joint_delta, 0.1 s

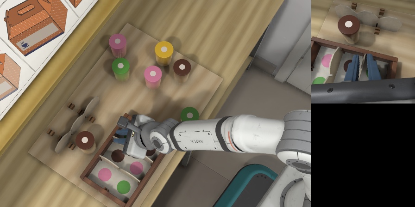R joints -19 20 121 -145 1 -41, 602 189 113, 59 20 -78, 40 -92 6, 14. Torso joints 422. Base. Camera 313 392 1334, 21 -27 -94, -79 -62 0

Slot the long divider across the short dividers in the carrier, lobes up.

R540530426595366319500 B500500500
